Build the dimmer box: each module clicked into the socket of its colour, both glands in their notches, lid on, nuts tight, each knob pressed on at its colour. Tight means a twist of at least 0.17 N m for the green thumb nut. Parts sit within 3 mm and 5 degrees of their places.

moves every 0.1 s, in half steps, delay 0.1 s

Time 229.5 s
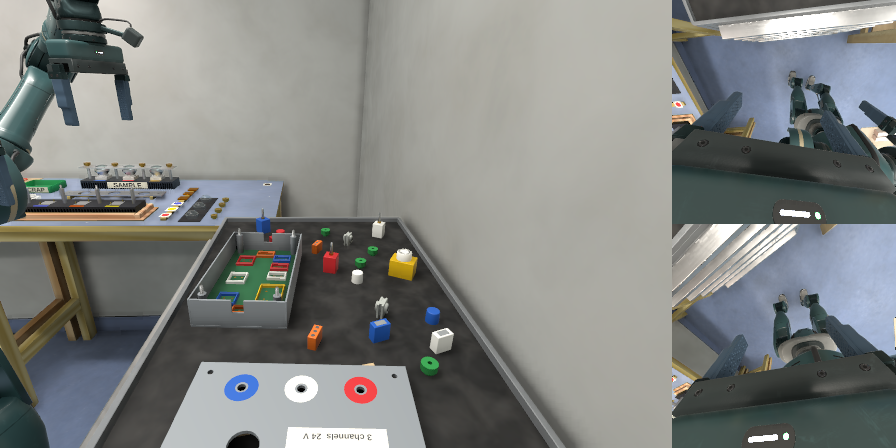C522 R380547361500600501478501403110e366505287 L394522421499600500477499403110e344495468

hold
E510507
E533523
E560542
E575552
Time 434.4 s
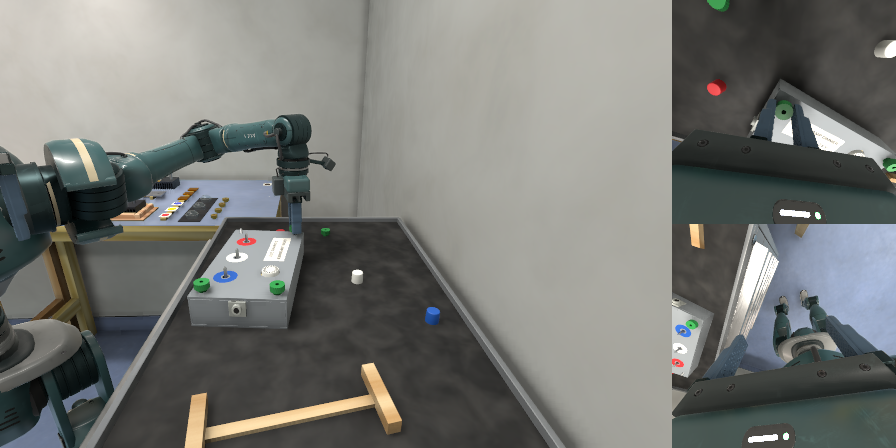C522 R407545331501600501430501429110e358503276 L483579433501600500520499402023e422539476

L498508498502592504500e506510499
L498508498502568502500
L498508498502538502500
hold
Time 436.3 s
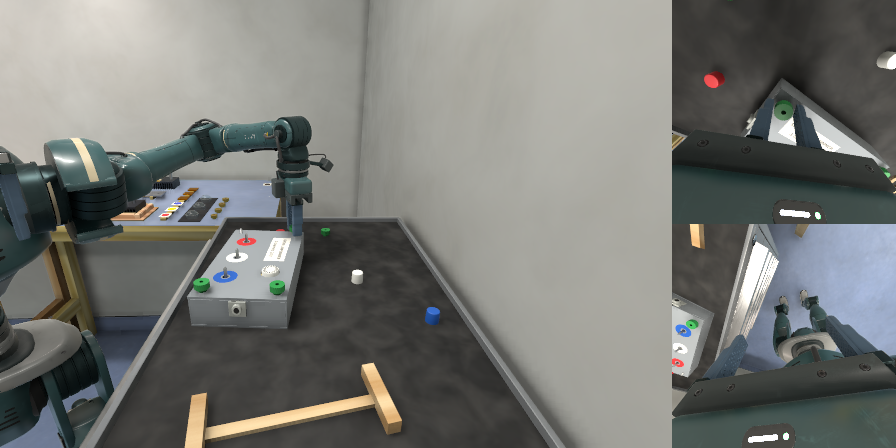C522 R408544331501600501430501429110e358503276 L482580433500600500549500413029e422538476

L500500500500386498500
L500500500500384498500
L500498500500384500500e498486498
L500498500498384500500
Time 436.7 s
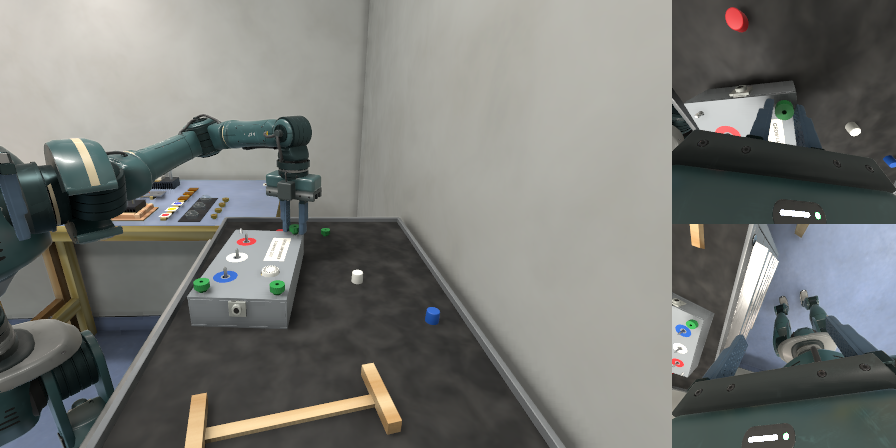C522 R408545331501600501430501429110e358503276 L483580433500600500597500476029e422535476

L502500500498386498500
L500500500500386498500e496488498
L500498500500386498500
L500500500500384498500
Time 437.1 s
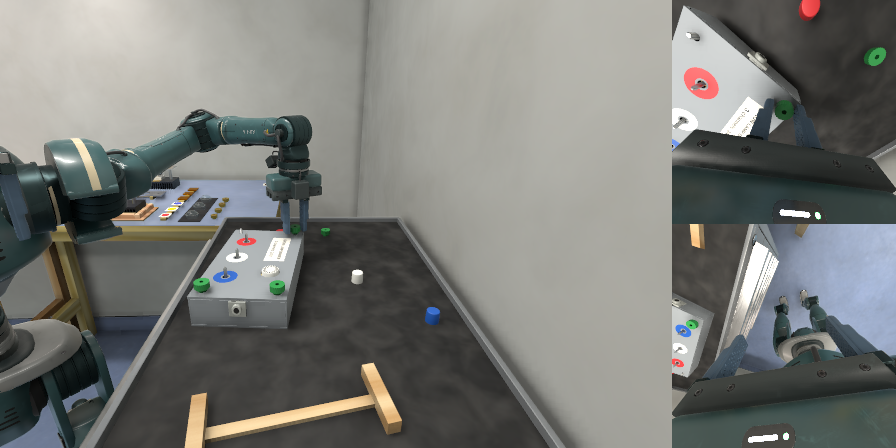C522 R408545331501600501430501429110e358503276 L483580433500600500583500555029e421532475

L500500500500384500500e496484498
L500500500498384500500
L502498500498386498500
L500498500500386498500
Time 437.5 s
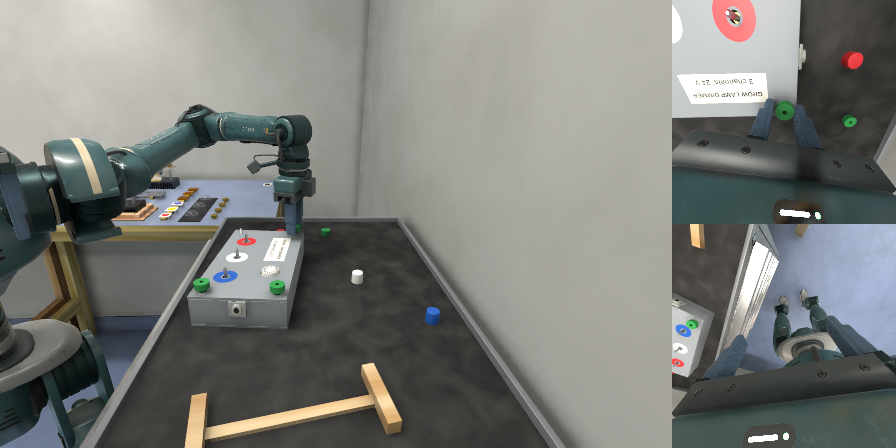C522 R408544331501600501430501429110e358503276 L483580433500600500515500599029e420529475

L498498500500386500500e496484496
L500500500500384500500
L500500500500384498500
L500500500500386498500
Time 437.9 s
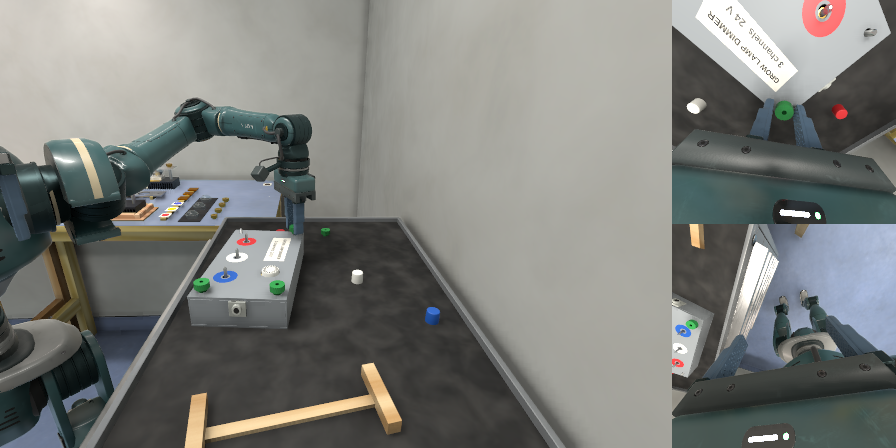C522 R408545331501600501430501429110e358503276 L483579433500600500438500579029e420525474

L500498500498386498500
L500498500498384498500e495476490
L500498502500384498500
L500500500500390500500
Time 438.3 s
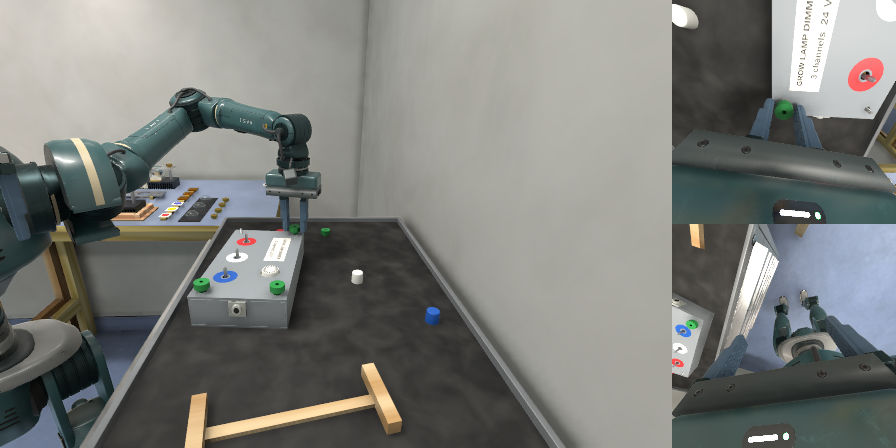C522 R408545331501600501430501429110e358503276 L483579432500600500400500508029e418519472

L500500500498408500500
L500500500498436498483e497486494
L500500502500486500500
L500500500500536500500
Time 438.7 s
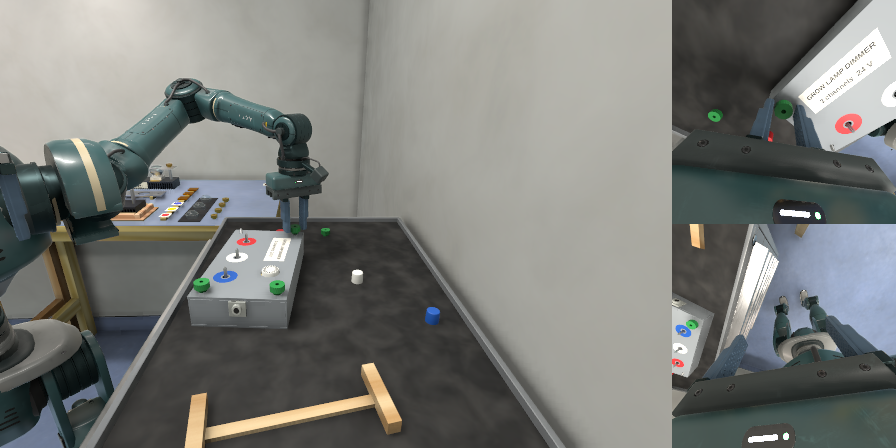C522 R408544331501600501430501429110e358503276 L483579433500600500416500445028e418514469

L500500500500578502500
L500502500500602502500e505532514
L500502500502614502500
L500502500502616500500
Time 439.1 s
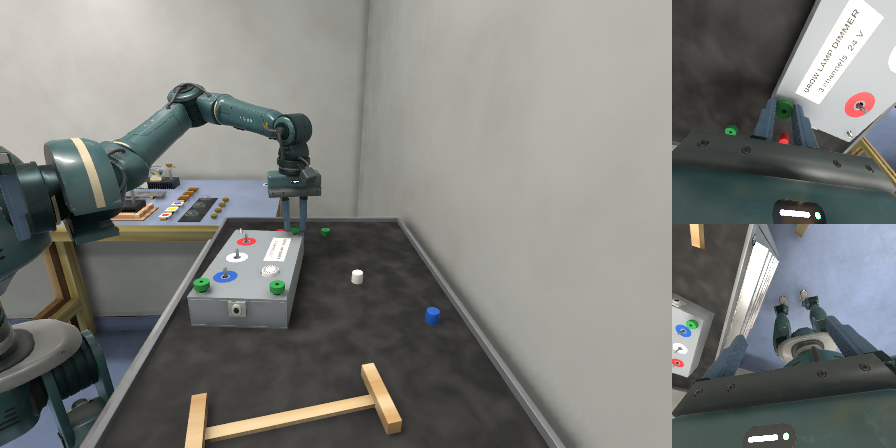C522 R408545331501600501430501429110e358503276 L483579433500600500401500488023e418518471

L500502500500616502500e505532512
L500502500500616502500
L500502500502618502500
L500502500502618502500
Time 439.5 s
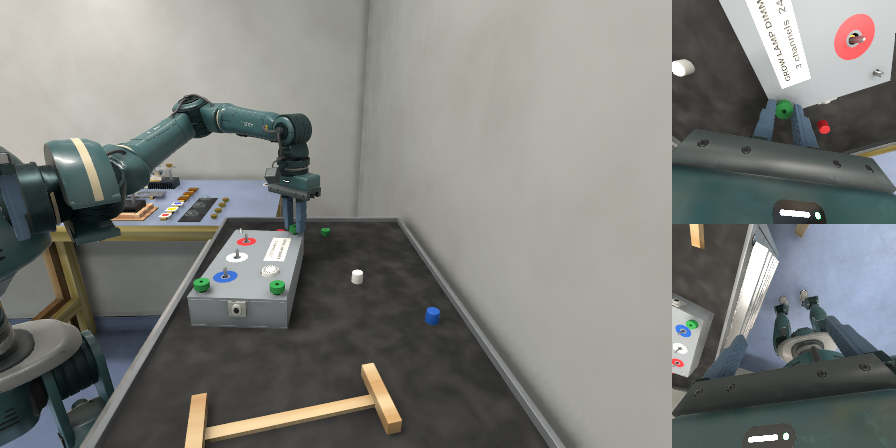C522 R408545331501600501430501429110e358503276 L483579433500600500424500565023e419524473

L500502498502616502500e507522505
L500502498502616502500
L500502498502616502500e507524505
L500502498502616502500
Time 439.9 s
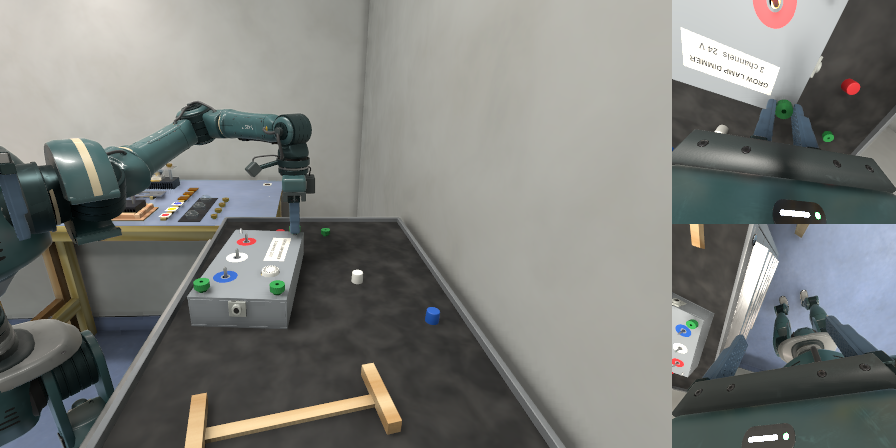C522 R408544331501600501430501429110e358503276 L483579433500600500498500600023e420528475

L500502498502618502500
L500502498502618500500e504518504
L500502498500616500500
L500502498500616500500
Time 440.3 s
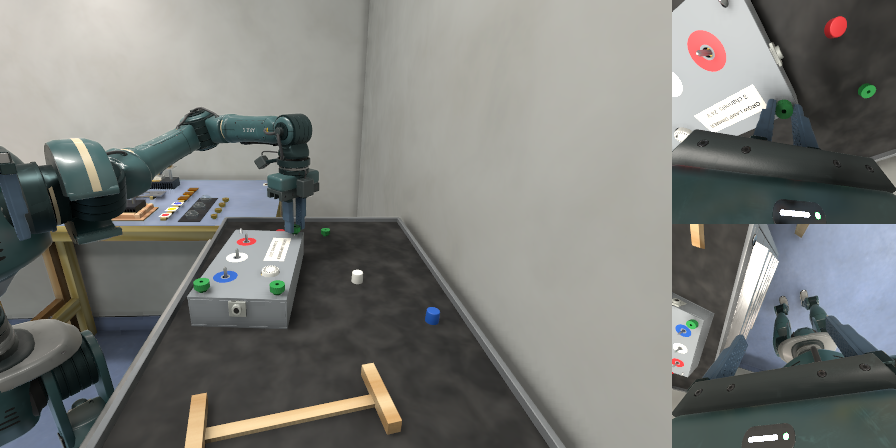C522 R408544331501600501430501429110e358503276 L483579433500600500573500569023e421532475

L500502498500618500500e504518502
L500502498502618502500
L500502498502616502500
L500504498500616502500e504514502
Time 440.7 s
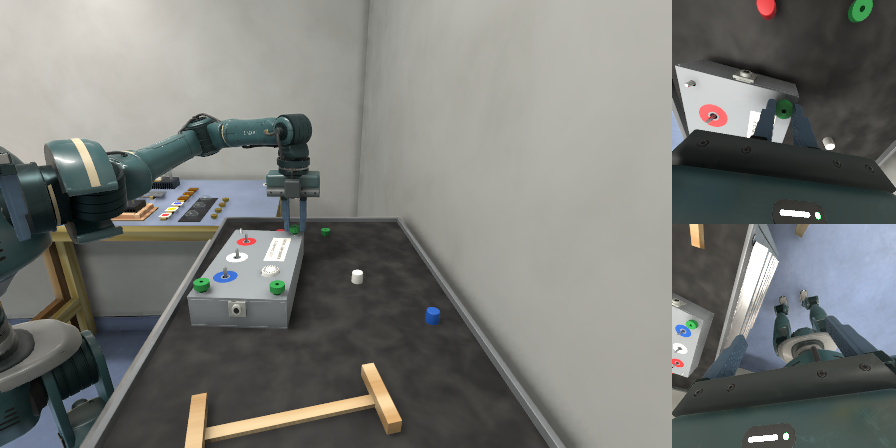C522 R408545331501600501430501429110e358503276 L483579433500600500600500492023e422536476

L500504498500618502500
L500504498500618502500
L500504498500616502500e502514502
L500504498502616502500
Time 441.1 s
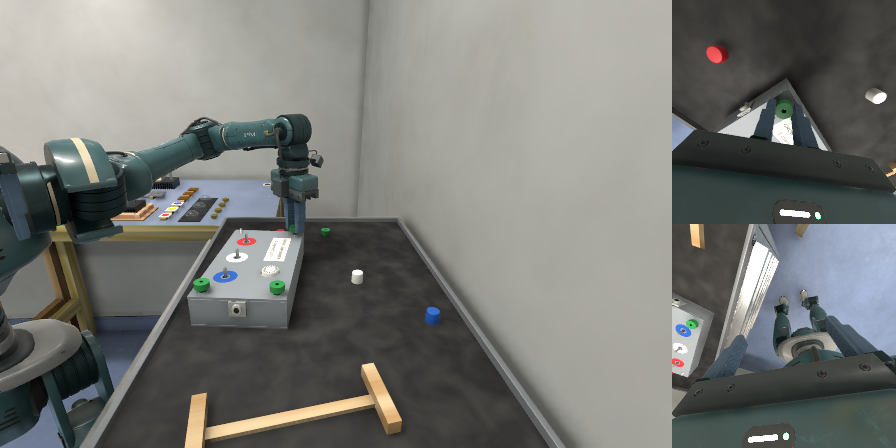C522 R407544331501600501430501429110e358503276 L483579433501600500561499421023e422538476

L500504498502618502500
L500504498502614502500e506512499
L498504498502594502500
L498504498502568502500
